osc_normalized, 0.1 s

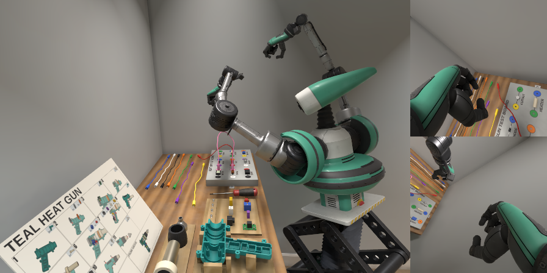R 478 -130 563, 32 -18 -93, 74 67 13, 12, tips 17 27 106, 17 66 108, 6 43 75, -10 40 66, -21 39 59. L 607 150 318, 7 -2 -100, -99 -13 -7, 11, tips 18 -28 106, 18 -66 108, 6 -43 75, -10 -40 66, -21 -39 60. Base. Camera -456 918 536, 81 -52 -27, -55 -83 -5

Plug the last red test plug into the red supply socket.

[0.000, 0.000, 0.000, 0.000, 0.000, 0.000, 0.74, 0.000, 0.000, 0.000, 0.000, 0.000, 0.000, 0.000, 0.000, 0.000, 0.000, 0.000, 0.000, 0.000, 0.000, 0.000, 0.079, 0.006, -0.108, -0.053, -0.009, 0.103, 0.77, 0.000, 0.000, 0.000, 0.000, 0.000, 0.000, 0.000, 0.000, 0.000, 0.000, 0.000, 0.000, 0.000, 0.000, 0.000, 0.000, 0.000, 0.000]
